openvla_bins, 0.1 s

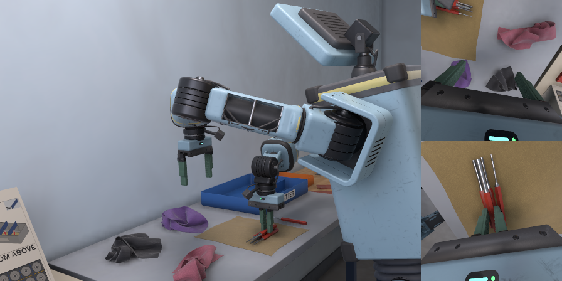R 187 291 1498, 5 99 14, -80 -4 60, 13. L -43 113 1388, 5 99 14, -61 14 -78, 110. Base. Camera 534, -5 -99 -14

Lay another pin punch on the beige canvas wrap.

128 128 128 128 128 128 53 128 128 128 128 128 128 255 128 128 128
